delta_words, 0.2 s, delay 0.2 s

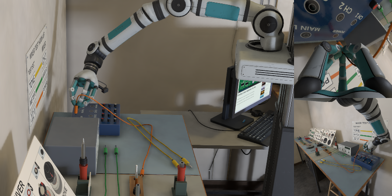R -243 741 1798, -24 67 -70, -23 -74 -63, 11, tips 0 -14 144, 10 -4 144, 9 10 144, -9 10 144, -10 -4 143. Camera 853, 2 36 93, 100 -5 0

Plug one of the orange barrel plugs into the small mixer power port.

R right 0 close 11t500501499i498501499m496498498r504498498l502501499
